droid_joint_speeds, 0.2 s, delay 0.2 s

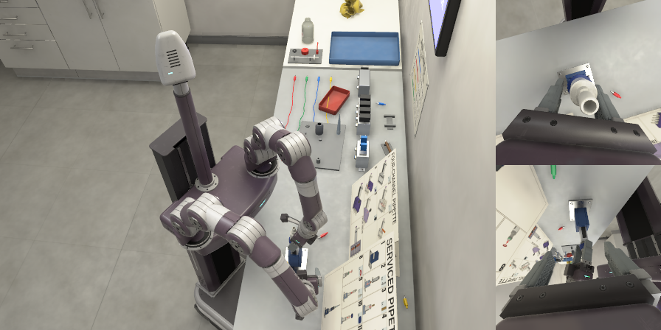R joints 0 41 29 71 -143 -77 29, 418 -56 226, -48 58 -66, -77 -64 -1, 94. L joints -20 29 25 107 14 37 12, 309 62 167, -34 -3 -94, -7 100 0, 55. Torso joints 779. Base. Camera 866 -647 1707, -47 44 -76, 76 64 -10

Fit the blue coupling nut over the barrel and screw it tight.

[0.00, 0.00, 0.00, 0.00, 0.00, 0.00, 0.00, 0.00, 0.30, -0.40, 0.37, 0.34, 1.42, -0.46, 0.29, 0.42, 0.000, 0.000, 0.000, 0.00]
